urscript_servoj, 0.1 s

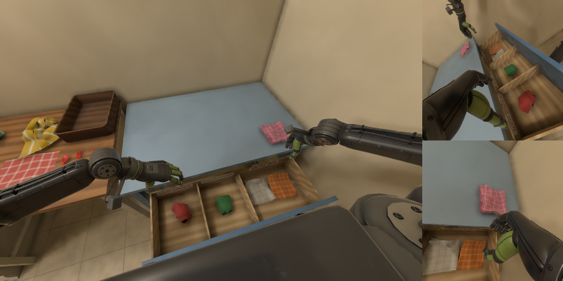R joints 71 94 -98 119 50 -52 70, 350 -453 892, -15 10 -98, 87 -46 -18, 52, tips 15 13 124, 21 81 125, 4 80 125, -12 81 122, -28 83 109. L joints 60 53 -82 122 82 -52 -25, 329 91 904, -1 1 -100, -3 100 1, 96, tips 15 11 123, 21 -104 125, 4 -104 125, -13 -105 122, -28 -103 103. Torso joints 472. Base. Head -15 52. Camera 94 -21 1433, 59 -16 -79, -26 -97 0
servoj([1.2342, 1.6485, -1.7097, 2.0690, 0.8765, -0.9071, 1.2131]) # right
rq_move(117) # right
set_thumb([0.015, 0.013, 0.124]) # right
set_index([0.021, 0.081, 0.125]) # right
set_middle([0.004, 0.080, 0.125]) # right
set_ring([-0.012, 0.081, 0.122]) # right
set_little([-0.028, 0.083, 0.109]) # right
servoj([1.0489, 0.9255, -1.4314, 2.1340, 1.4251, -0.9107, -0.4407]) # left
rq_move(0) # left
set_thumb([0.015, 0.011, 0.123]) # left
set_index([0.021, -0.104, 0.125]) # left
set_middle([0.004, -0.104, 0.125]) # left
set_ring([-0.013, -0.105, 0.122]) # left
set_little([-0.028, -0.103, 0.103]) # left
set_torso([0.472])
set_base([0.000, 0.000, 0.0000])
set_head([-0.2632, 0.9090])

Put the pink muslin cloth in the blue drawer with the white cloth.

servoj([1.2626, 1.6014, -1.6629, 1.9860, 0.9309, -1.0020, 1.2675]) # right
set_ring([-0.012, 0.080, 0.122]) # right
set_little([-0.027, 0.082, 0.109]) # right
set_thumb([0.015, 0.011, 0.124]) # left
set_index([0.021, -0.103, 0.124]) # left
set_ring([-0.013, -0.105, 0.121]) # left
set_base([0.000, 0.000, 0.0001])
set_head([-0.2646, 0.9090])
